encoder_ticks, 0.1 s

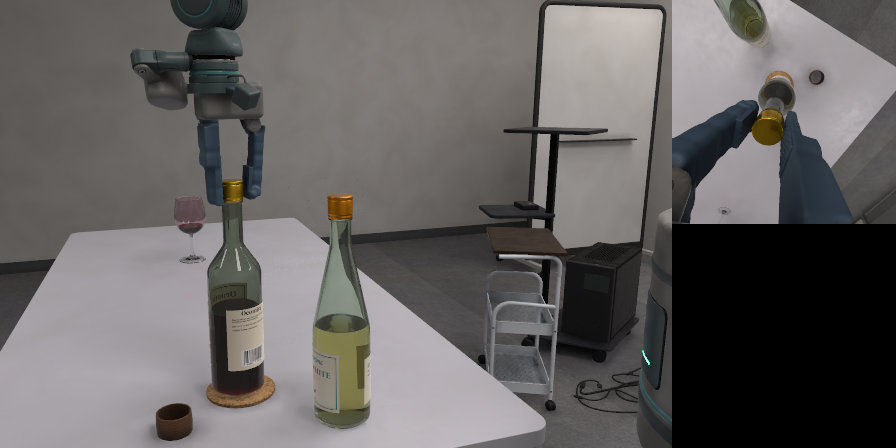R joints -10 48 73 0 59 46, 694 118 293, 0 -1 -100, 58 81 0, 32. Torso joints 285. Camera 195 731 417, 46 -87 -21, -89 -46 -1
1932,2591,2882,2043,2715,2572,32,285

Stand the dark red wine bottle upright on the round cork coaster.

1932,2595,2882,2041,2713,2575,22,285
